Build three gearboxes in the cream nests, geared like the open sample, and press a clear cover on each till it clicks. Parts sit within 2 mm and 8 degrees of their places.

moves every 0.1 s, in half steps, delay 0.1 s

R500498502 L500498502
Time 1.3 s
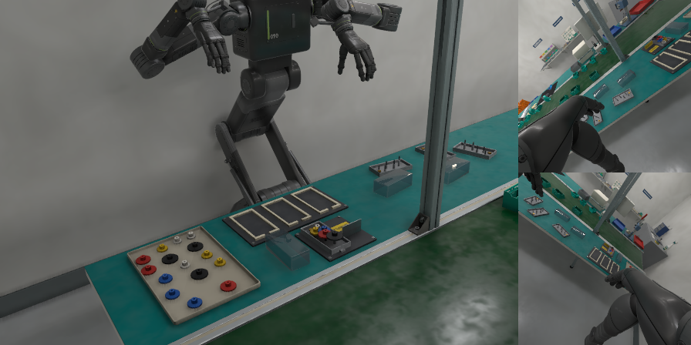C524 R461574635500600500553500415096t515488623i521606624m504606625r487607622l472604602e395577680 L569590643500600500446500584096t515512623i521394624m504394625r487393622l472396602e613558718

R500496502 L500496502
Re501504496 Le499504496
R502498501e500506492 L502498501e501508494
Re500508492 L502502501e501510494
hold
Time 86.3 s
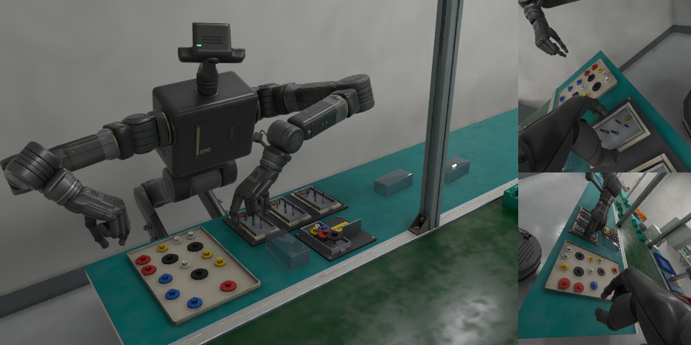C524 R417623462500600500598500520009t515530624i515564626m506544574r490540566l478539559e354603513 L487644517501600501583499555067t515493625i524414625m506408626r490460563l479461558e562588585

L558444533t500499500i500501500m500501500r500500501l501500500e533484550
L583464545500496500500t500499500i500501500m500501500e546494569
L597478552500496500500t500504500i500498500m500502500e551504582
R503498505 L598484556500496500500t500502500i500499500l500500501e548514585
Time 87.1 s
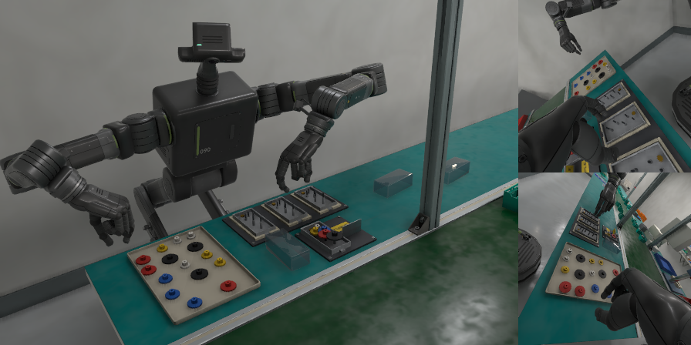C524 R419624465500600499598500519009t515530624i515564626m506544574r490540566l478539559e352603514 L518631535500600500580501560059t515490625i524416625m506416625r490460566l479461560e578588615

R555526583500506500500 L600486556500496500500e516516583
R555528583500506500500 L600488556502494500500e510514576
R555526581 L598488554e506512573
R557526583502504500500 L600490554500496500500
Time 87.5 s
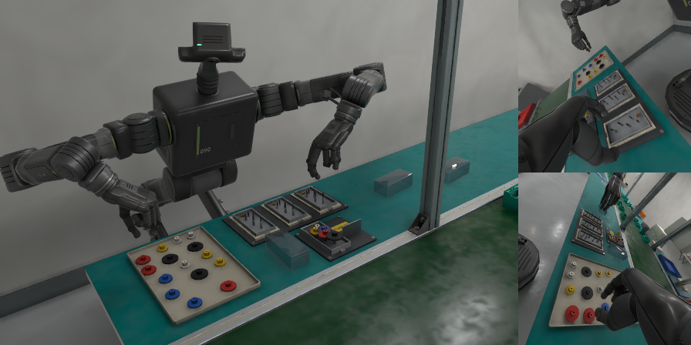C524 R430630481500600499599500515009t515530624i515564626m506544574r490540566l478539559e348604519 L539628547499600500578501562059t515490625i524416625m506416625r490460566l479461560e581592633

R557526581502506500500 L600488556500494498500
R552528578502506500500 L600490556
R546526569 L600488554502496500500
R539522556 L597486552502496500500
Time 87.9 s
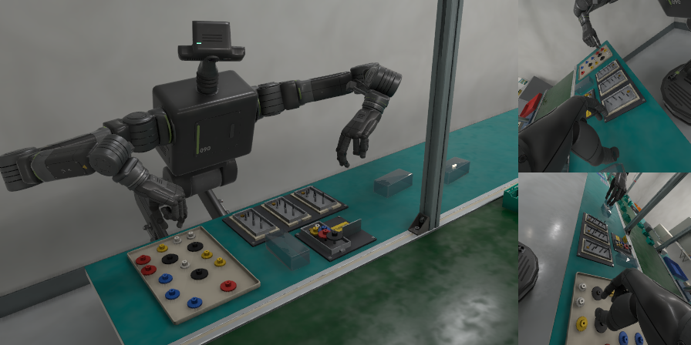C524 R441636498499600500599501511009t515530624i515564626m506544574r490540566l478539559e347604519 L560626559500600499576501565059t515490625i524416625m506416625r490460566l479461560e581595647

R527518541 L598486554502494500500
R514512525 L595488553
R505506511 L577490545500496500500e498498517
R501502504 L555492532e498494509
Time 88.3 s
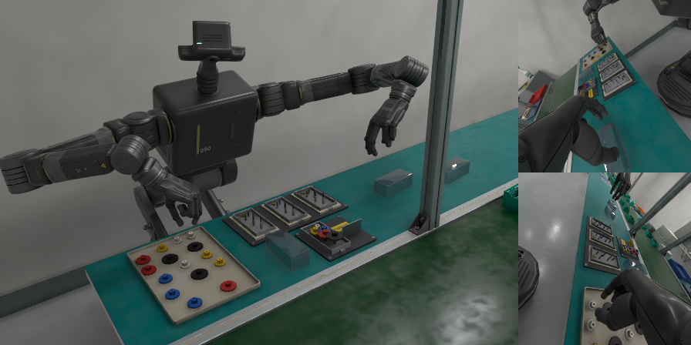C524 R447640507500600500599500511009t515530624i515564626m506544574r490540566l478539559e349605518 L580624570499600500574501567059t515490625i524416625m506416625r490460566l479461560e580598654

L529494518
hold
R498500500
hold
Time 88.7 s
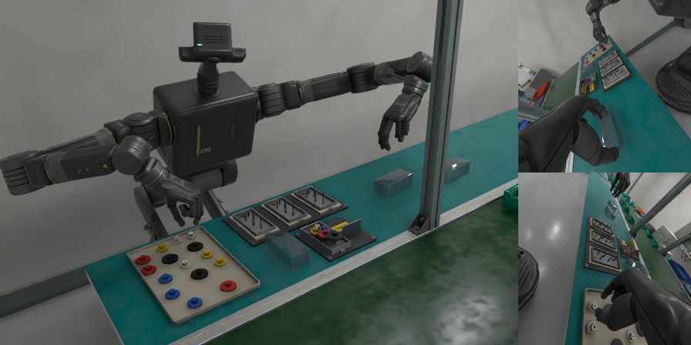C524 R448641508500600500599500511009t515530624i515564626m506544574r490540566l478539559e349606517 L588623574499600499573501568059t515490625i524416625m506416625r490460566l479461560e580597656

hold
hold
L498498500
L498498499
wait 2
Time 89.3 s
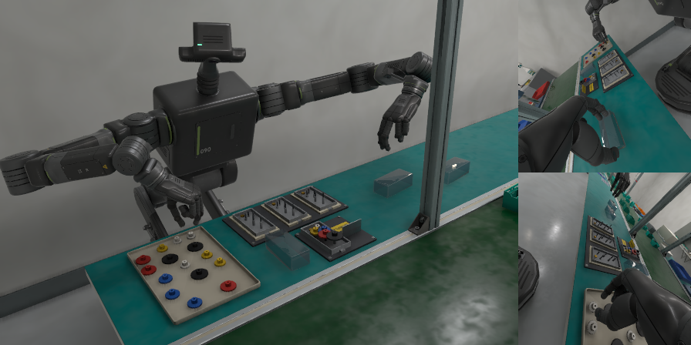C524 R448641508500600500599500511009t515530624i515564626m506544574r490540566l478539559e349606517 L588623574499600500573501568059t515490625i524416625m506416625r490460566l479461560e580597655

hold
R499508502
R500518500
R500528500
R500530500
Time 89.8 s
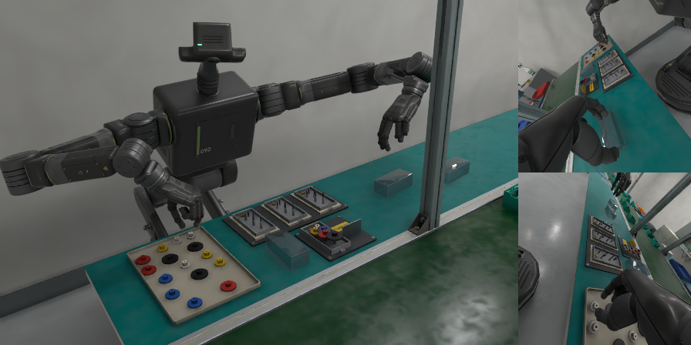C524 R448643508500600500599500511009t515530624i515564626m506544574r490540566l478539559e349606517 L588623574499600500573501568059t515490625i524416625m506416625r490460566l479461560e580597655

R499526502
R499514502
hold
R498500500
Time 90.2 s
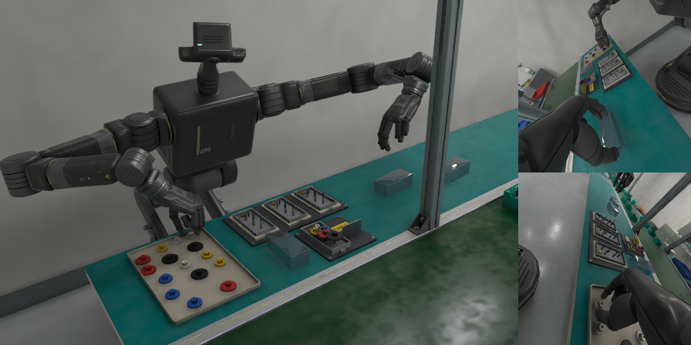C524 R448648508500600500599500511009t515530624i515564626m506544574r490540566l478539559e349607518 L588623574499600500573501568059t515490625i524416625m506416625r490460566l479461560e580597655

Rt500502500i500497500
Rt500504500i500495500
Rt500504500i501495500
Rt500504500i501495500
Rt500504500i501495500
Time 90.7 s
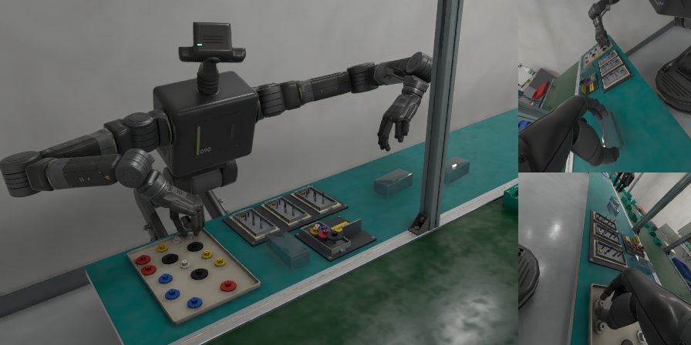C524 R448649508500600500599500511004t515533624i515560626m506544574r490540566l478539559e349607518 L588623574499600500573501568059t515490625i524416625m506416625r490460566l479461560e580597655

Rt500504500i500494500
Rt500499500i501493499
Rt500503499i500495498
R500498500t501507498i501494497m500500497r500501498l501500498
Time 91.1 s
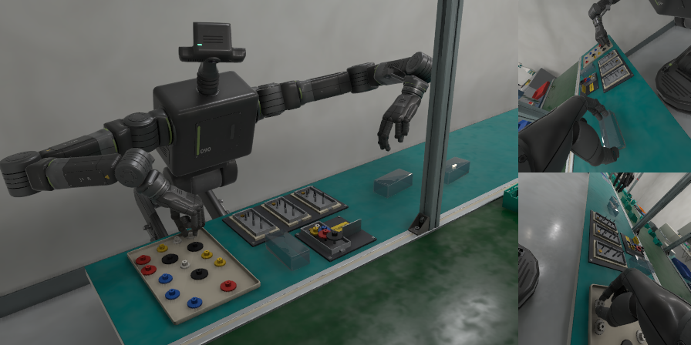C524 R448648508500600500599500511001t515534625i516557627m506544574r490540566l478539559e349607518 L588623574499600500573501568059t515490625i524416625m506416625r490460566l479461560e580597655

R500494500r500500497
R500484502t501509498i501495499m500500497l501500497
R510466508500502498500t500507498m500500497r500500497
R525450517e521486478
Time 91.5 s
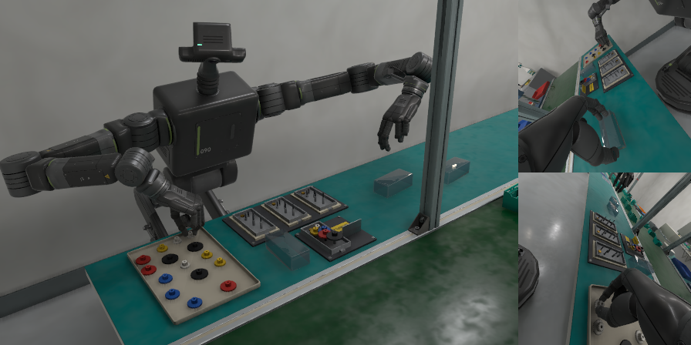C524 R448647507500600500599500511000t515535625i516556626m506544572r490540564l479539557e349607518 L588623574499600500573501568059t515490625i524416625m506416625r490460566l479461560e580597655

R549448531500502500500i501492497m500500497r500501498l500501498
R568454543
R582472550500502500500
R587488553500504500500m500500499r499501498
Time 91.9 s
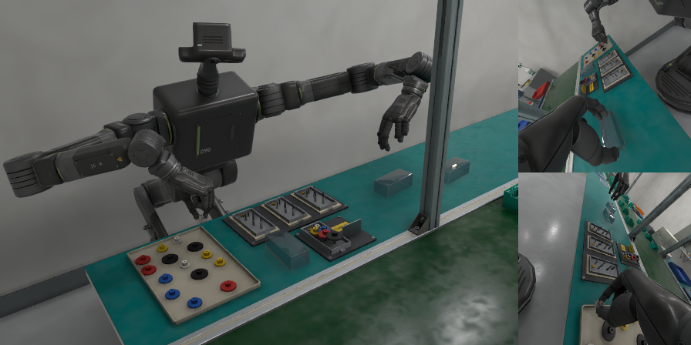C524 R457638513500600500600500510000t515535624i516556626m506544568r490541561l479540555e357604510 L588623574499600500573501568059t515490625i524416625m506416625r490460566l479461560e580597655

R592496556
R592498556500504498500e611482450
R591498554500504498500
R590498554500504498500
